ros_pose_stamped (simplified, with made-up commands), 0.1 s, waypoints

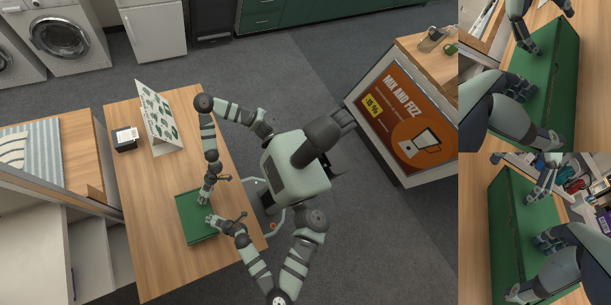R 397 -57 98, 3 1 -100, 68 73 3, 71, tips 13 -2 105, 17 82 105, 3 82 105, -11 80 102. L 387 80 99, 1 -3 -100, -73 69 -3, 69, tips 13 1 105, 17 -80 105, 3 -80 105, -11 -80 102. Base. Camera 466 183 1197, -21 -37 -91, -94 32 9
right_pose: {position: {x: 0.3967, y: -0.0572, z: 0.0980}, orientation: {x: 0.367, y: 0.930, z: 0.011, w: 0.009}}
right_gripper: {position: 0.0712}
right_thumb: {thumb_x: 0.0126, thumb_y: -0.0019, thumb_z: 0.1045}
right_index: {index_x: 0.0174, index_y: 0.0819, index_z: 0.1053}
right_middle: {middle_x: 0.0028, middle_y: 0.0818, middle_z: 0.1051}
right_ring: {ring_x: -0.0106, ring_y: 0.0803, ring_z: 0.1023}
left_pose: {position: {x: 0.3866, y: 0.0799, z: 0.0990}, orientation: {x: -0.396, y: 0.918, z: -0.017, w: 0.001}}
left_gripper: {position: 0.0688}
left_thumb: {thumb_x: 0.0126, thumb_y: 0.0012, thumb_z: 0.1048}
left_index: {index_x: 0.0174, index_y: -0.0803, index_z: 0.1054}
left_middle: {middle_x: 0.0034, middle_y: -0.0800, middle_z: 0.1051}
left_ring: {ring_x: -0.0105, ring_y: -0.0805, ring_z: 0.1024}
base: {forward: 0.0000, left: 0.0000, turn_left: 0.000}

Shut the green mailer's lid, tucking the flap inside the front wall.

right_pose: {position: {x: 0.3936, y: -0.0563, z: 0.0930}, orientation: {x: 0.359, y: 0.933, z: 0.008, w: 0.008}}
right_gripper: {position: 0.0692}
right_thumb: {thumb_x: 0.0127, thumb_y: -0.0012, thumb_z: 0.1046}
right_index: {index_x: 0.0178, index_y: 0.0806, index_z: 0.1053}
right_middle: {middle_x: 0.0031, middle_y: 0.0791, middle_z: 0.1054}
right_ring: {ring_x: -0.0105, ring_y: 0.0805, ring_z: 0.1023}
left_pose: {position: {x: 0.3862, y: 0.0808, z: 0.0960}, orientation: {x: -0.389, y: 0.921, z: -0.014, w: 0.001}}
left_gripper: {position: 0.0683}
left_thumb: {thumb_x: 0.0126, thumb_y: 0.0011, thumb_z: 0.1048}
left_index: {index_x: 0.0173, index_y: -0.0801, index_z: 0.1054}
left_middle: {middle_x: 0.0034, middle_y: -0.0802, middle_z: 0.1051}
left_ring: {ring_x: -0.0105, ring_y: -0.0807, ring_z: 0.1024}
base: {forward: -0.0004, left: 0.0001, turn_left: 0.000}
